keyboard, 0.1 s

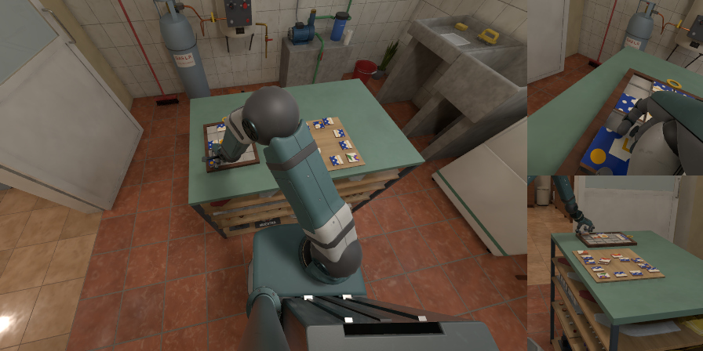R -237 693 482, -39 92 -9, -22 0 98, 28, tips 17 18 109, 18 78 108, 6 44 63. Base. Camera 723, 0 87 50, 100 0 0

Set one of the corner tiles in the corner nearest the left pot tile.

> f4 x15
